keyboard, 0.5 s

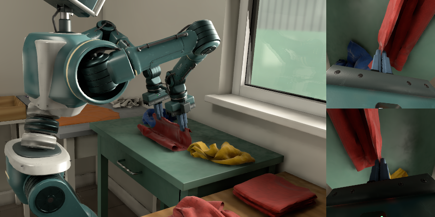R 97 394 1301, 20 97 14, 80 -25 55, 2. L 3 393 1453, 20 97 15, -80 25 -55, 2. Base. Camera 1291, 1 24 97, 100 -4 0

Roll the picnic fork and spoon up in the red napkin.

R> a40 r3 s26 i5 l8 x2 L> a39 r3 s28 i5 l8 z2
